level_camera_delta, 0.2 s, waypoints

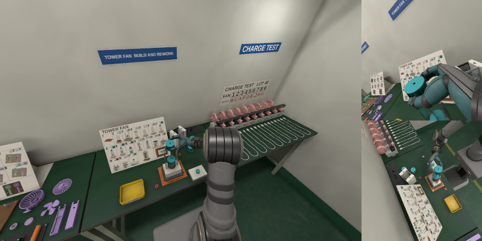R -52 501 446, -90 28 -35, -36 0 93, 45, tips 13 10 104, 20 67 105, 6 67 105. Base. Camera 776, 0 60 80, 100 0 0

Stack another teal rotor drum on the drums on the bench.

R510483519500508500485t501512499i499495500m500494499 B500500500
